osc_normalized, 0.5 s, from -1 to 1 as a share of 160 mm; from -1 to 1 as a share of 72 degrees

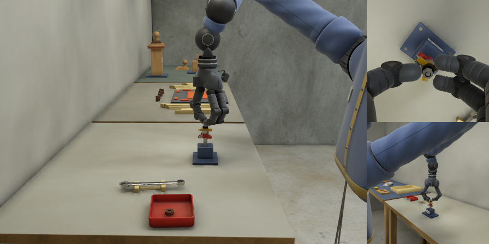R 575 -78 120, 0 0 -100, -67 74 0, 15, tips 0 -19 159, 15 17 160, -15 18 160. Base. Camera 447 1229 440, 15 -96 -23, -99 -15 -1

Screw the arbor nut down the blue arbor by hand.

[0.040, -0.010, 0.002, 0.002, 0.003, 0.701, 0.81, 0.000, 0.000, 0.000, 0.000, 0.000, 0.000, 0.000, 0.000, 0.000, 0.000, 0.000, 0.000]
